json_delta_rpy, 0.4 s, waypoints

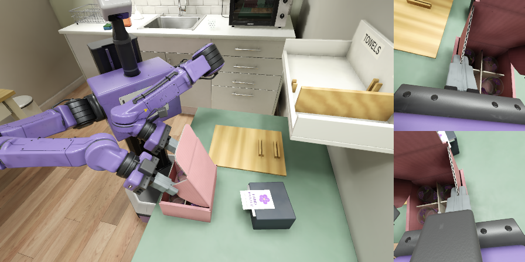R 545 -111 932, 59 54 -60, 68 -74 -1, 2. L 444 -13 926, 56 56 -62, 72 -70 1, 2. Base. Camera 838 -204 1418, -62 39 -68, 58 82 -6

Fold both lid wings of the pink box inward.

{"right": {"position": {"x": -11.3, "y": -8.1, "z": -21.3}, "rotation": {"roll": 7.6, "pitch": -7.2, "yaw": -0.6}, "grip": 0.00}, "left": {"position": {"x": -8.4, "y": -8.4, "z": -21.7}, "rotation": {"roll": 8.0, "pitch": -8.2, "yaw": 0.0}, "grip": 0.00}}
